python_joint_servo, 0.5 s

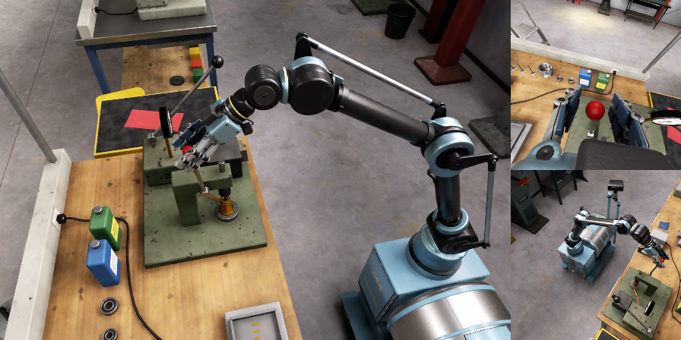R joints -83 24 61 9 41 -13, 350 879 417, -1 76 -65, 100 2 0, 60. Camera -275 831 1059, 64 -13 -76, -20 -98 0
arm.servo_j([-1.442, 0.426, 1.071, 0.157, 0.719, -0.221])
arm.gripper.move(0.060)

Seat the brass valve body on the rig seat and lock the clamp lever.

arm.servo_j([-1.442, 0.424, 1.073, 0.161, 0.716, -0.223])
arm.gripper.move(0.019)
